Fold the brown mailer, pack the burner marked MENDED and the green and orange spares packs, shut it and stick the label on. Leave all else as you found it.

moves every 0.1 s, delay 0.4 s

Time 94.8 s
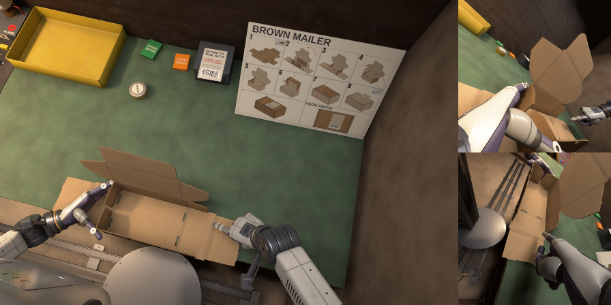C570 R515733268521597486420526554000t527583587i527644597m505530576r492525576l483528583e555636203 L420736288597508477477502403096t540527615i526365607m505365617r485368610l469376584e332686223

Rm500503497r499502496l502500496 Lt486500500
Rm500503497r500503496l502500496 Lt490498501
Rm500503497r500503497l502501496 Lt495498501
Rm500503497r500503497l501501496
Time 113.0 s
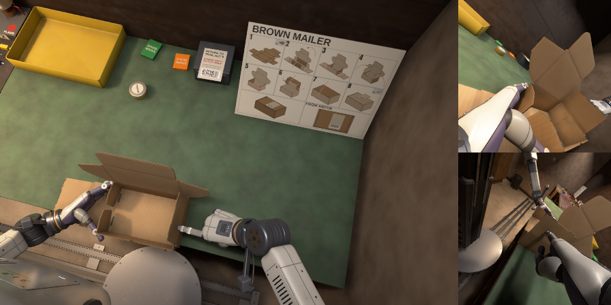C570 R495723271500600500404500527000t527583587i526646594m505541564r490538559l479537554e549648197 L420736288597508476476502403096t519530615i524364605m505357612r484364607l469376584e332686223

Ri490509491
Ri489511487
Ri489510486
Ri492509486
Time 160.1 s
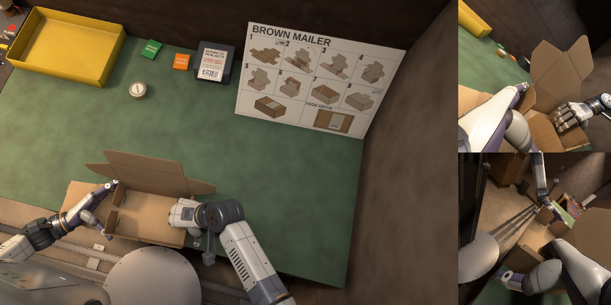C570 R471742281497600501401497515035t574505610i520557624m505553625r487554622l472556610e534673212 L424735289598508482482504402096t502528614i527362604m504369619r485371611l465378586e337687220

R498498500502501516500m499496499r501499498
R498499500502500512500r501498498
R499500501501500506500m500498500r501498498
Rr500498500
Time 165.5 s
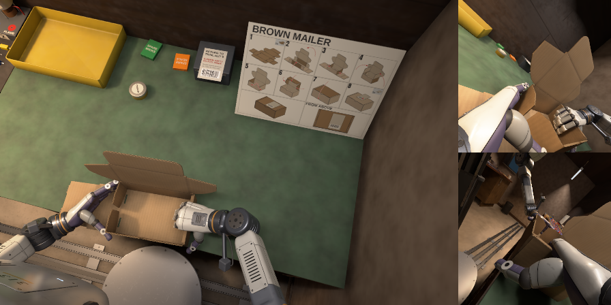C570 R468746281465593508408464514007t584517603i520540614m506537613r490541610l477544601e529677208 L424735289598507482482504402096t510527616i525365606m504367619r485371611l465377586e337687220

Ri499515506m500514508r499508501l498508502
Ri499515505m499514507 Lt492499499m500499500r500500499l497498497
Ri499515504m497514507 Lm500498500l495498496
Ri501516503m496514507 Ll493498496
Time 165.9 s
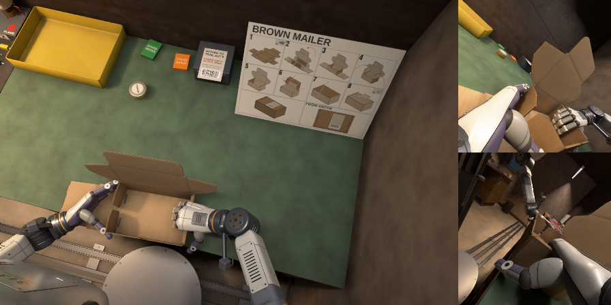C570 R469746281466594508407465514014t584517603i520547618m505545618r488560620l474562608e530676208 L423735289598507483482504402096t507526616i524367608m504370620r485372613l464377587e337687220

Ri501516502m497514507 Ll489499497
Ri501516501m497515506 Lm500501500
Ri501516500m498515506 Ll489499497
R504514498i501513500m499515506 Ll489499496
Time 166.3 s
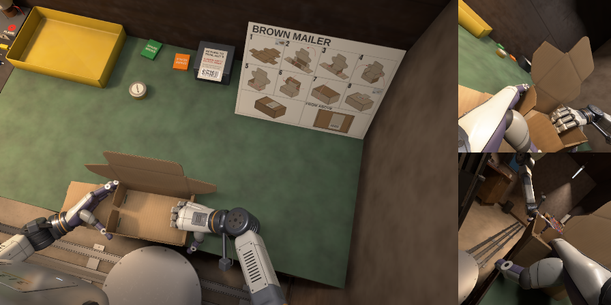C570 R469746281466594508407465514026t584517603i519565624m504550619r487568622l472569610e530676208 L423735289598507482482504402096t501526615i524367608m504368618r485371612l465375584e337687220

R503507498i501509500m500514505 Lr500500501
R503499498i500506500m501510504 Lm500502501r501501502l489499496
R502494497498495503500i500506499m502504503 Lm500501501r500500501
R500491496499490502500i500506499m501497500 Ll489499497
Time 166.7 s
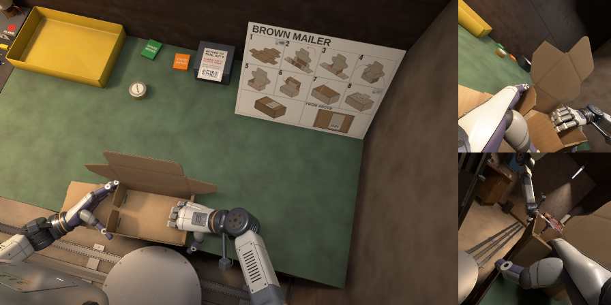C570 R469746281466594508407465514040t584517603i520585626m502560622r487568622l472569610e530676208 L423735289598507482482504402096t499525615i524367608m504368618r485371611l464375584e337687220

R498489495499486500500m501495498
R497486494499486499500i500502500m500495497 Lt498499500r500501499l489499496
R497477495500491499500 Lt495497500i501499499m500501500r500499498
R497468494500496500500m500499499 Lt492497499i502496496r500498497l489500496
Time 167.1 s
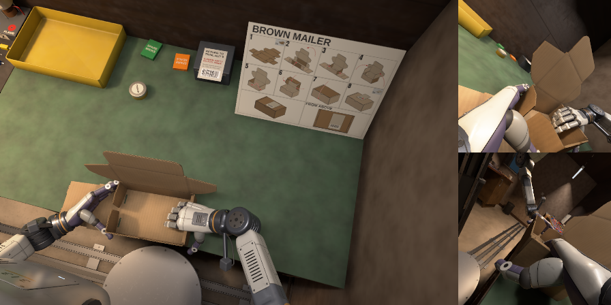C570 R469745280465594505407465512052t584517603i521596626m503573628r487568622l472569610e531676208 L424735289598508482482504402096t499525615i524367608m504369618r485371612l464375583e337687220

R499462494 Lt492498498i502495495m500502500r500499499
R501461493499500500500 Lt495499498i502495495r500501501l489501498
R511468494499501496500 Li501495495m501503502l489501499
R522477493499503493500
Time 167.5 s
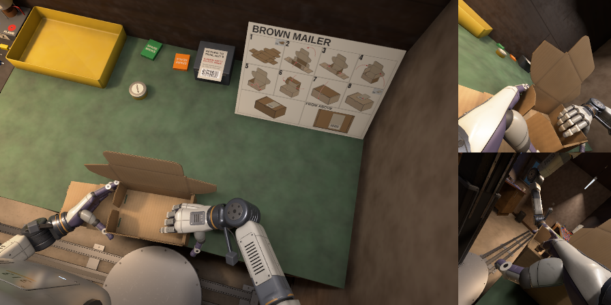C570 R468738277466594499406466496052t584517603i521600625m504567626r487568622l472569610e534673212 L424735289598507482482503402096t497525614i524366608m504368618r485371611l464375583e337686219

R533485493500505490500
R540489492500506488500
R542491492499506487500
R539492493499505488500
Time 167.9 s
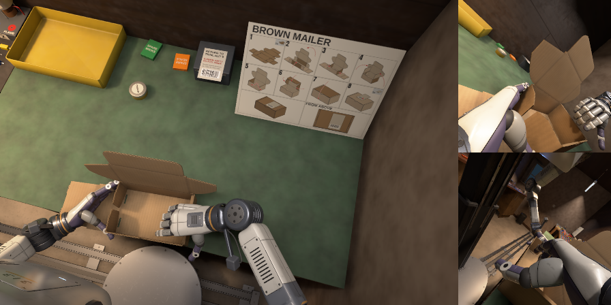C570 R470722274468595499405468496052t584517603i521600625m504567625r487568622l472569610e541665209 L424735289598507482482503402096t490524612i526363604m504368617r485370610l464376583e337686219

R524495496500503492500
hold
hold
hold
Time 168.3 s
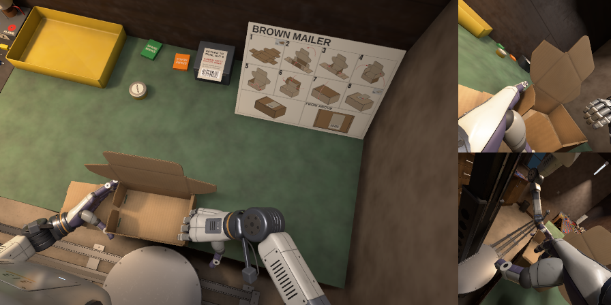C570 R487716270484599501401484504052t584517603i521600625m504567625r487568622l472569610e551648203 L424735289598507483482504402096t490524612i526360601m504368618r485370610l464377584e337686219

hold
hold
hold
hold
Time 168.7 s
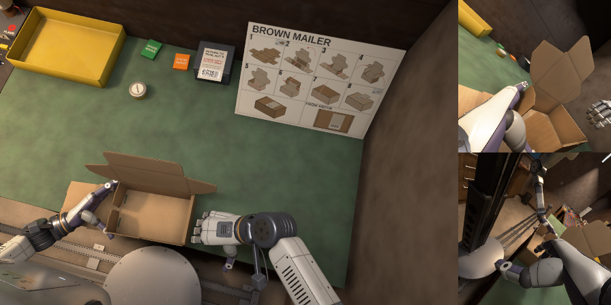C570 R493715269491600501401491507052t584517603i521600625m504567625r487568622l472569610e554641202 L424735289598507483482504402096t490524612i526360601m504368618r485370610l464377584e337686219

Rt481513512i501512496m500490499r500491500l500488499
Rt479519512i502516494m501485493r500485495l501486498
Rt476531504i503514495m501485493r501485494l503487497
Rt477535493i503512494m501486492r502486493l505488496
Rt478533488i502510494m501487491r502487492l505489495
Rt480529481i501508495m500488490r502488492l504489494
Rt485523482i501510494m500489490r501488491l504489493
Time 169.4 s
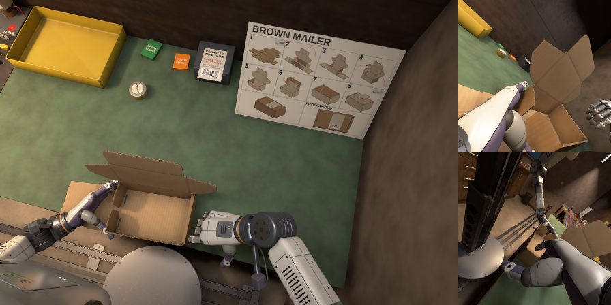C570 R493715269491600501401491506043t569526613i522610622m504559623r487560621l472560609e553641202 L424735289598507483482504402096t490524612i526360601m504368618r485370611l464377584e337686219

Rt489517485i501510493m500490489r502489490l504490493
Rt492509491i501508493m500491488r502490490l505491492
Rt495504496i501506495m501491488r501491489l505492491
Rt501500499i500505495m500494490r501492488l507496493
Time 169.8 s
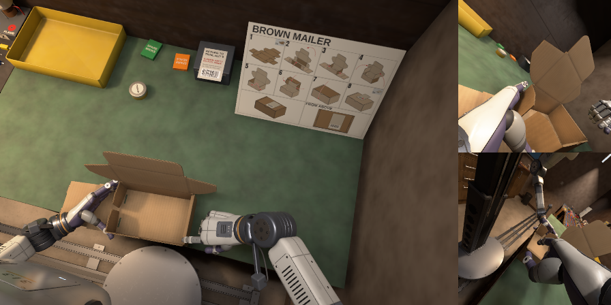C570 R493715269491600501401491507001t542567603i525623615m505541611r489542610l478546603e553641202 L424735289598507483482504402096t490524612i526360601m504368618r485370611l464377584e337686219

Rt499500500m500497492r501493489l506497493
R501501502499501500500t497500500i500505495m500499494r500495491l505498494
R509499505499501498500i501505495m500500495r500498492l505499495
R518496508499501496500t497500500i501505495m500501495r500499494l505500495
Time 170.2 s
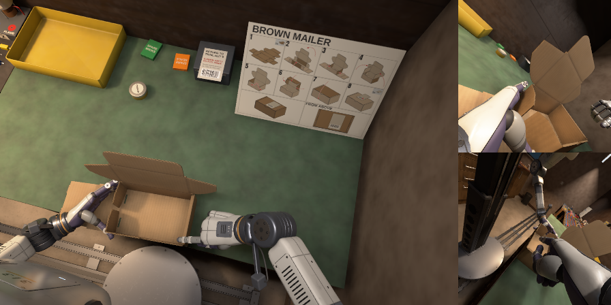C570 R493715269491600501401491507000t530583588i526632609m505529597r491530598l481533593e553641202 L424735289598507483482504402096t490524612i526360601m504368618r485370611l464377584e337686219

R523495510499502495500i501505495m500501496r500500494l505500495
R524496509499502494500i500505495m500501496r500500495l504500495
R523496509499502494500i500505494m500501495r499501495l504500495
R523496510499501494500i500504495m500502496r499501495l504500495
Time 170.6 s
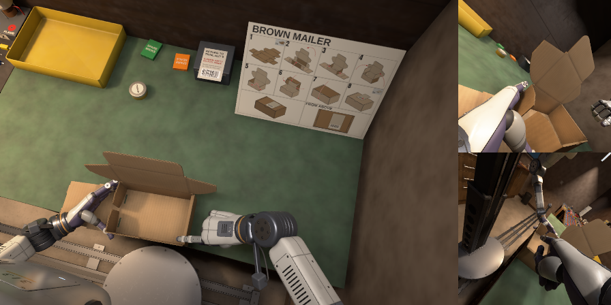C570 R494715270492600501401492507000t528583588i526637605m505526588r492523587l482528586e554640202 L424735289598507483482504402096t490524612i526360601m504368618r485370611l464377584e337687219

R523496510499501495500i501504495m500502496r499501496l503500495
R523496509499502495500m500502496r499502496l503500495
R523495509499502494500m500502496r499502496l502500495
R523495509499502494500m500502496r499502496l502500495
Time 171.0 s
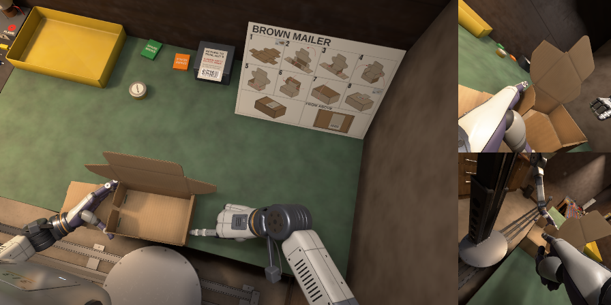C570 R505713273500600500401500510000t527583588i526642599m505527582r493524579l482528582e555636204 L424735289598507483482504402096t490524612i526360601m504368618r485370611l464377584e337686219

R523496510500501495500m500502496r499502496l502500495
R521497510500501495500i500499501m500502496r500502496l502501496
R518497512499500495500m500503496r500503497l502501496
R513498515i500499501m500503496r499503497l502501496
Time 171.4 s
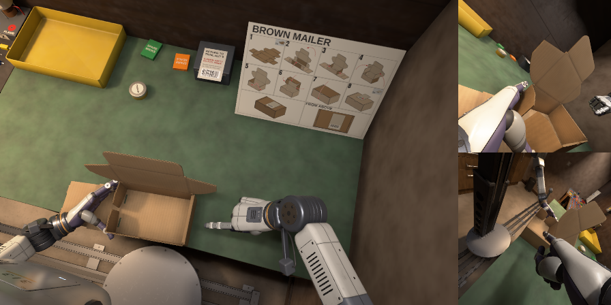C570 R515711277508600498401508512000t527583588i527646594m505530577r492526573l482527576e556634205 L424735289598507483482504402096t490524612i526360601m504368618r485370611l464377584e337686219

R508500519500498498500i500499502m500503497r499503497l501501496
R503501521500497499500m500503497r499503497l501501496
R500501523500496499500m500503497r499503497l501501496
R500501523500495500500m500503497r499503497l501502496
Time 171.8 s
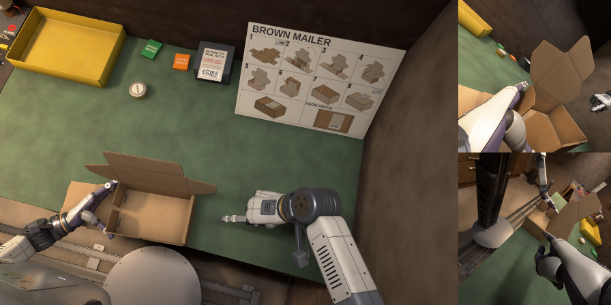C570 R524709280515599498402515514000t527583588i527645595m505533571r492528568l482528571e557634207 L424735289598507483482504402096t490524612i526360601m504368618r485370611l464377584e337686219

R500502523499495500500m500503497r499503497l501502496
R500502523499496500500r499503497l501502496
R501502523500496499500r499503497l500502496
R501501523500496499500
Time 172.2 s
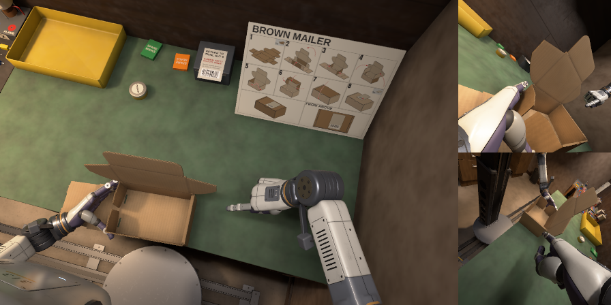C570 R526709289517599499402517510000t527583588i527644597m505537567r491532563l482529567e554644212 L424735289598507483482504402096t490524612i526360601m504368618r485370611l464377584e337686219

R500501523500496500500l500502497
R500501522500496500500l500502497
R500501514l500502497
Rl500502497
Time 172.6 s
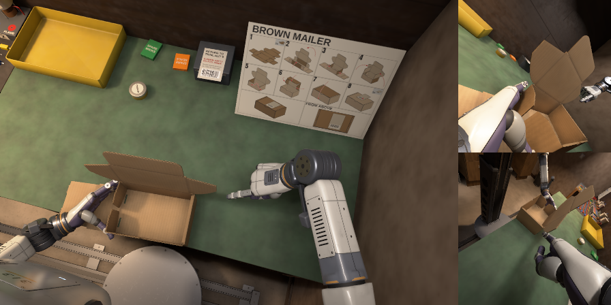C570 R527710298517599499401517503000t527583588i527644597m505540564r490536559l481531562e551652222 L424735289598507483482504402096t490524612i526360601m504368618r485370611l464377584e337686219

Rl500503497
hold
R498501501l500503498
R489504501500504500500
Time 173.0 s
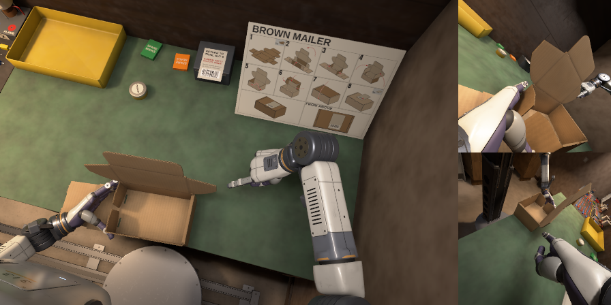C570 R527710306517599500402517498000t527583588i527644597m505540564r490538558l480534558e549656230 L424735289598507483482504402096t490524612i526360601m504368618r485370611l464377584e337686219

R478507500500508501500l500501499
R473509498500510501500
R475509495500509501500
R482507488500508502500
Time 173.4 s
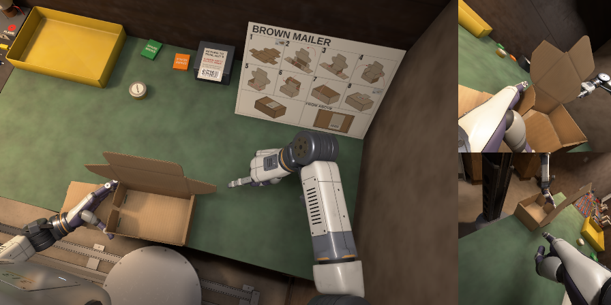C570 R527710305517598500402517498000t527583588i527644597m505540564r490538558l479537555e549656230 L424735289598507483482504402096t490524612i526360601m504368618r485370611l464377584e337687219

R490505481500507503500
R494504476501506503500
R494504473501506504500i500501498
R492504475501507504500i500504494
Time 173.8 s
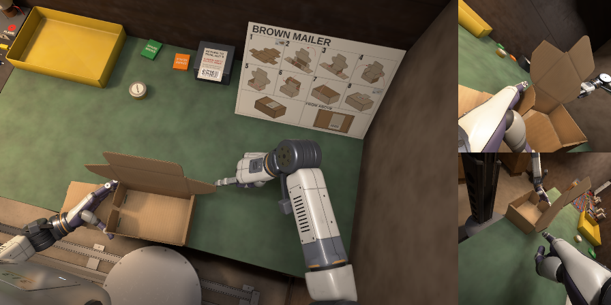C570 R517713304516599498402516510000t527583588i527644597m505540564r490538558l479538555e547658227 L424735289598507483482504402096t490524612i526360601m504368618r485370611l464377584e337686219

R490504477500508503500i501504494 Lt487495498i498507507m500499500r500501501l497502504
R487505479500508503500 Lt487495497m499498500l496504506
R487505481501507503500i503499501 Lt488495497l494505506
R491503488501505502500i503495505 Lt490497495l491505504
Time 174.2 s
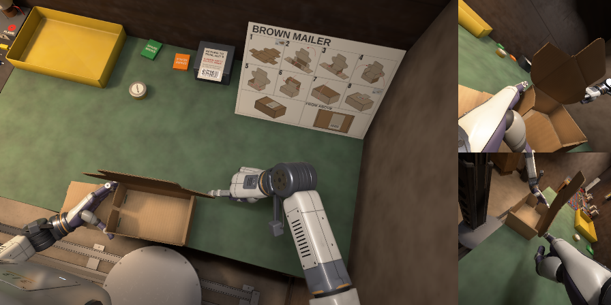C570 R513715294511599498403512520000t527583588i526643597m505540564r490538558l479538555e550654216 L424735289598507483482504402096t490524612i526360601m504369618r485370611l464377584e337686219

Ri504492509 Lt493499495m500501500l489499497
Ri503493509 Lt498501498l488499497
Ri502495506 Lt505504501l488499497
Ri499497505 Lt512506504l488499496
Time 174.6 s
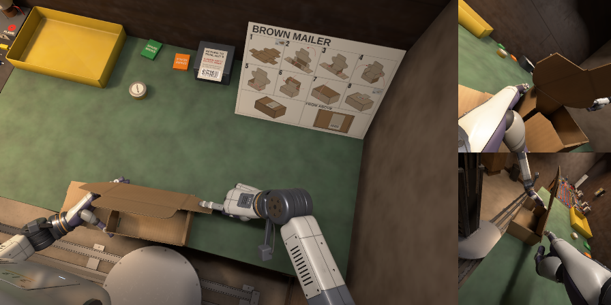C570 R508717284507600498405507532000t527583588i526647592m505540564r490538558l479538555e552647206 L423736289598508483483503402096t478520609i525366608m504367618r485371612l466378587e337686220

Ri497501499 Lt512503505
Ri495505495 Lt505500503
R501502505499498499500i495508490 Lt499498501l488499496
R502505512499496498500i497506492 Lt497497500l488499496
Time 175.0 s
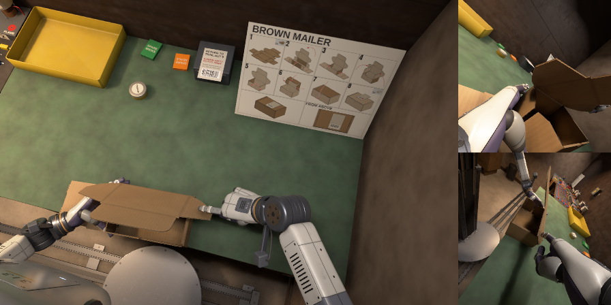C570 R507717283506600498406506534000t527583588i529640601m505540564r490538558l479538555e552646205 L424735289598508483483503402096t474520606i525367608m504368619r485371612l465377586e337686220

R503508518499495497500i501504494 Lt497498500
R503509519499494497500i506504494 Lt497498500l489499497
R503508519499494497500i511504494 Lt497497500l489500499
R503508518499494497500i513503494 Lt496498499r501501501l490502501
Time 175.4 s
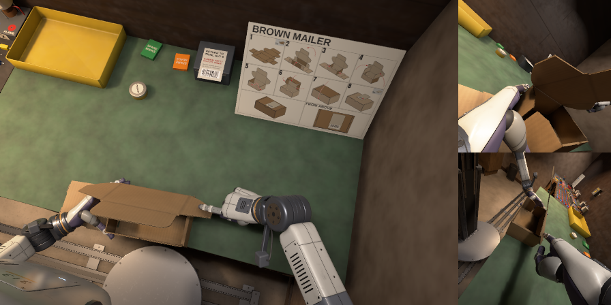C570 R508717283506600498406506533000t527583588i524645596m505540564r490538558l479538555e552647205 L424735289598507482482504402096t484522611i525367608m504368619r485371612l464376584e337686220

R503508516499495497500i510502495 Lt495499497r501502501l490503502
R501508510499496498500i503501498
R499506502500499499500i494499502 Lt499499500r499500500l497500500
R497505493500501500500i487498505 Lt502499502l494500499
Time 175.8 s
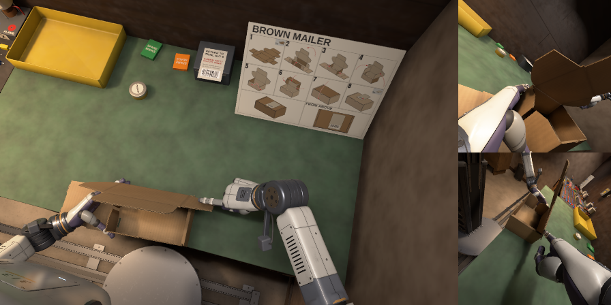C570 R509720290510599497404510525000t527583588i528649590m505540564r490538558l479538555e549655212 L424735288598507482482504402096t483520612i524367608m504368618r485371611l464375583e337686220

R495504488500504501500i487493510 Lt503498503l492500498
R494503488501506502500i487489512 Lt503496504l489499497
R494502488501507502500i494489513 Ll488498496
R493501488500507501500i503488512 Ll488498495
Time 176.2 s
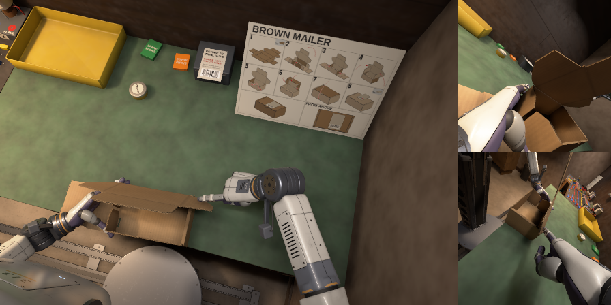C570 R510723294513599497403513520000t527583588i534650587m505540564r490538558l479538555e547659217 L424735289598507483482504402096t479520609i524367608m504368618r485372612l465377585e337686219

R495501491500505501500i511492508
R498502496i512500500
Ri512506493
R499501500i513509490
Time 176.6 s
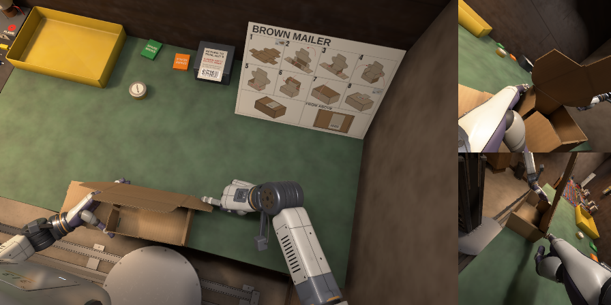C570 R507724289510599497404510528000t527583588i516641599m505540564r490538558l479538555e548656211 L424735289598508482482503402096t480519611i524367608m504368618r484371612l465376584e337686220

Ri513510488
R500500502499497499500i513509487
R503499506499495499500i512507488
R506497510499494498500i509504493
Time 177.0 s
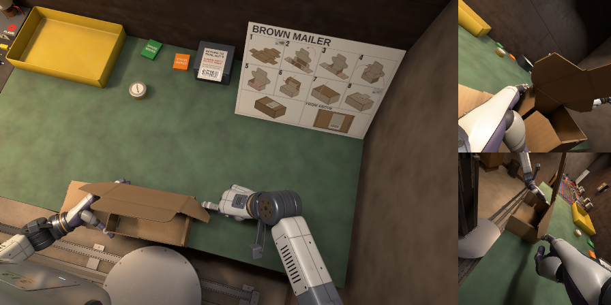C570 R506724286509600497406509533000t527583588i523637603m505540564r490538558l479538555e548654208 L424735288598508481481504402096t480519611i524367608m504368618r484371611l465376584e337686220

R508496512500493498500i502499502
R508496513500493498500i493496507
R507496514499493498500i487492512
R506496516499493498500i487490513
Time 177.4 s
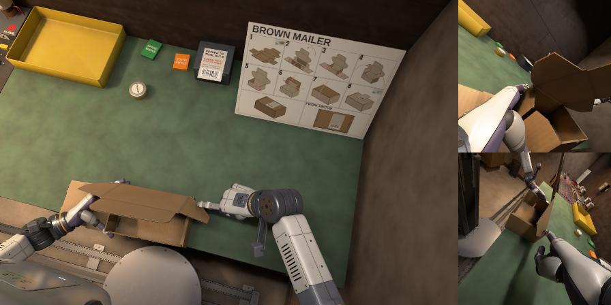C570 R507724287509599497406510531000t527583588i532648590m505540564r490538558l479538555e548655209 L424735288598508481481504402096t480519611i524367608m504368618r484371611l465376584e336686220

R504496518500494499500i491490510
R503497519500494499500i500498502 Lt501502499r501501501l496501502
R503497519499494498500i505503496 Lt501504498i501497497m501501500r502502501l495504506
R502497516499495498500i506505495 Lt500502499i501496496r502503501l492505506
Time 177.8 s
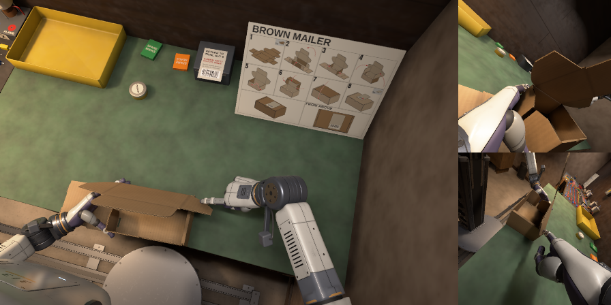C570 R510722292512599497403513522000t527583588i528646593m505540564r490538558l479538555e548657214 L424735288598508481481504402096t480519611i524367608m504368618r484370611l465376583e337687220

Ri503503497 Lt500502499i501499499r501502501
Ri501502498 Lt500500501r500499500l490503502
Lr499498499l488499497
Li500499499
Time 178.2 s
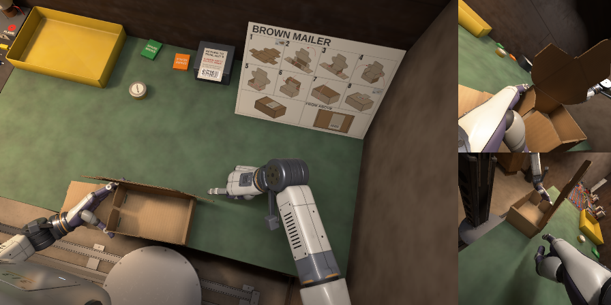C570 R512720299515599498402515513000t527583588i523640600m505540564r490538558l479538555e546660222 L424736289598508482482504402096t481521610i525366608m504368618r485371612l466376585e337687220

Lt499501499
R503500499500501501500 Lt499502498l488499497
R515498490501507503500 Lt499503498
R527496478501514505500 Lt500501499
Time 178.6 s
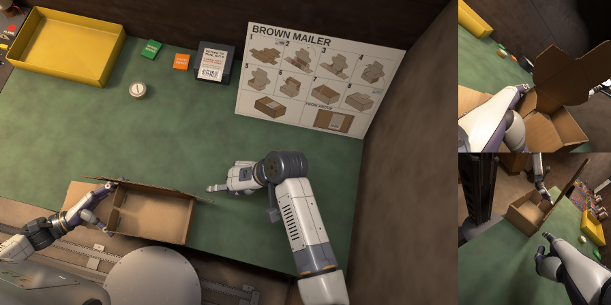C570 R512720301516599498402516511000t527583588i526644597m505540564r490538558l479538555e546660225 L423736290598508483483504402096t481520611i525367608m505369618r486372612l465378587e337686220

R523495468502518505500 Lt501500501l488499497
R511495464502519505500 Lt501499501
R498495462501519504500e517441463
R489496462501518503500e521420483 Lt500502499l488500496
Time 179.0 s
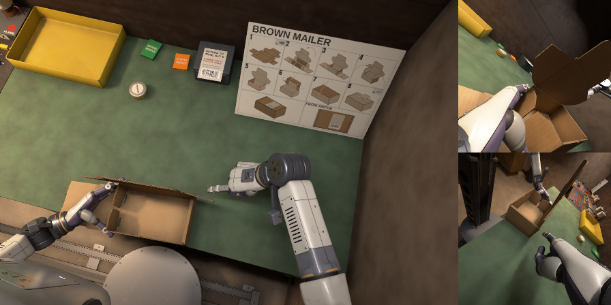C570 R515720299514599498402514515000t527583588i526644597m505540564r490538558l479538555e547659221 L424735289598508482482504402096t480521610i525367609m505369618r485371611l464376585e337686220

R483497465501518502500e520412504 Li500499499
R480498471501518502500
R476500485501515502500 Li500495495r500501501l489500497
R469503497501512502500 Ll489500499
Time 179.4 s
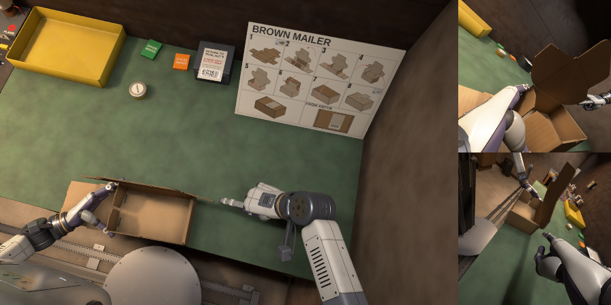C570 R520717284506600498409506541000t527583588i526644597m505540564r490538558l479538555e554640204 L424735289598508482482504402096t481520611i525367608m505369618r485371611l464376584e337686220

R464504505501511502500 Li500495495r500502502l490502502
R462504507501512502500e488550476 Lt501501500i500497497r500503502l491505505
R466502511502512501500 Li500499500r500503502l491504504
R472500515501511500500 Li500501501l490502501
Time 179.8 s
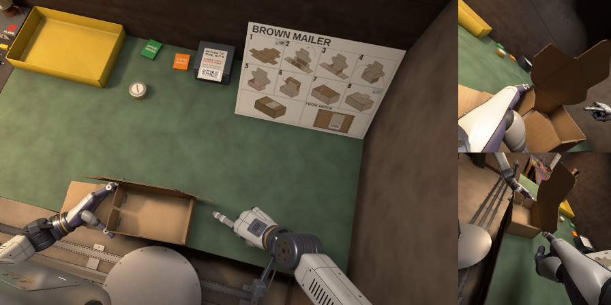C570 R512716271503600498422504562000t527583588i526644597m505540564r490538558l479538555e560612207 L424735289598507482482504402096t480520610i525367608m505369618r485370611l464377584e337687220

R481497521501509500500
R490495526500506500500 Li500502502r500498498l496499497
R497497528500503500500 Lr500496497l494498496
R502502528i501500500 Lr500495496l492498495
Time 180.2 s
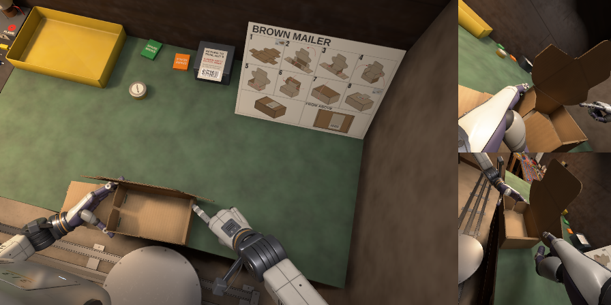C570 R496718273500600499433500574000t527583588i526644597m505540564r490538558l479538555e555631198 L424735289598508483482504402096t481521611i525365606m505369618r485373613l465378587e337686220

R503506526 Lr500498499l487496493
R503508523i500501498 Li500499499m499500500r500501501l487496493
R501504510i499502497 Li501497497m499500501l488498496
R499496491i498503496 Li502495495m499501502r500502502
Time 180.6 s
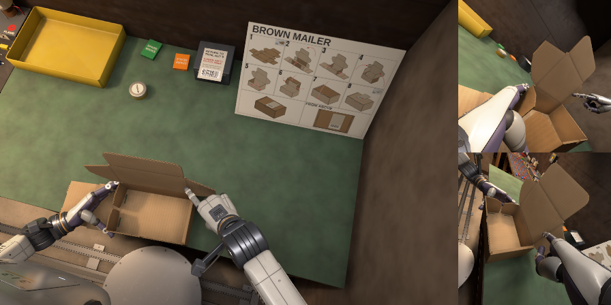C570 R491716283500600500441500580000t527583588i527643597m505540564r490538558l479538555e549649197 L424735289598507483482504402096t481521611i524367608m505369618r485371611l466378586e337687220

R501492476500498500500i497502497 Li502495495m499503503r500503502l489501500
R506494470500494500500i498500500 Lm500504503r500504502l490502501
R517498475499490499500i500498503 Li500501501m501505503r500505502l490502501
R530500484498487499500i501498503
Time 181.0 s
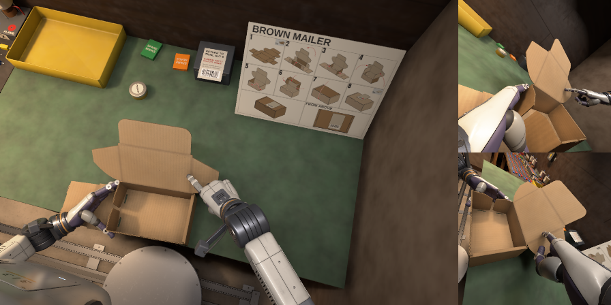C570 R492719291500600500440500580000t527583588i528644596m505540564r490538558l479538555e546655202 L424735289598507482482503402096t481521611i524366607m504367617r485369610l464375583e337686220

R539501493498485499500
R541500499498484498500
R537501506498483498500
R532501513498482498500
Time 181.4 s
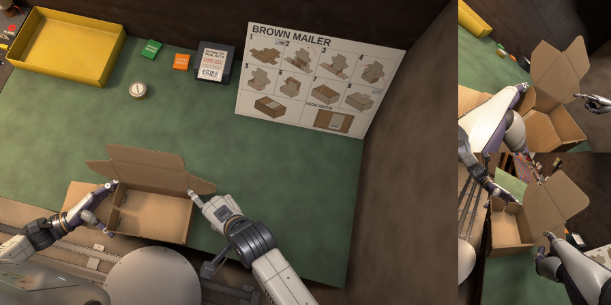C570 R495716280500600500434500575000t527583588i525645595m505540564r490538558l479538555e553639199 L424735289598507483482504402096t481521611i526363604m503368619r485372612l465377585e337687220

R528502518499482498500
R527502519499481498500
R520502514499486499500
R509501507
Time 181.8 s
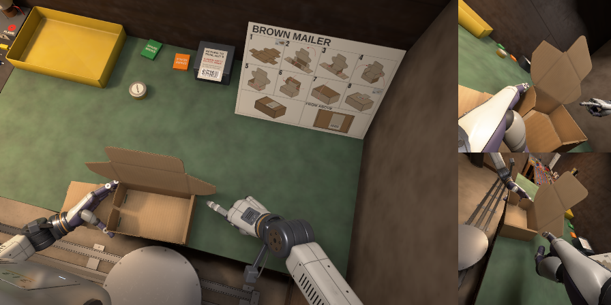C570 R512716279504600498419504558000t527583588i526644597m505540564r490538558l479538555e558625204 L424735289598507483483504402096t482521611i526365606m504369620r485373612l465377586e337686219

R501501502
hold
R499500501500499500500
hold
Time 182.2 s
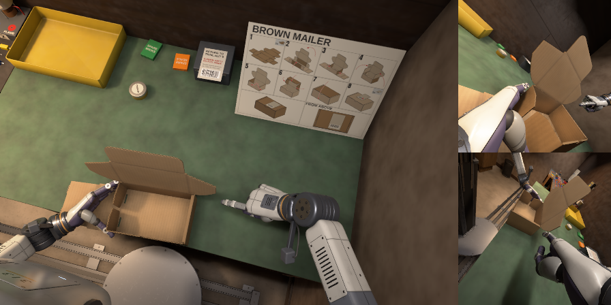C570 R523717286506600498407506537000t527583588i526644597m505540564r490538558l479538555e555638206 L424735289598507483483504402096t482521611i526365606m504369620r485373612l465377586e337686219

R501501504500499499500
R502504515499494498500
R502507528499489496500
R501509534498486495500
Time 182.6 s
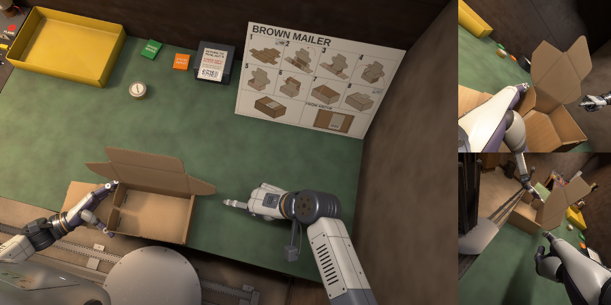C570 R523717286506600498407506535000t527583588i526644597m505540564r490538558l479538555e555639207 L424735289598507483483504402096t482521611i526365606m504370620r485373612l465377586e337686220

R497508532498487495500
R486507525499489497500
R475507517500491498500
R470508512500493498500
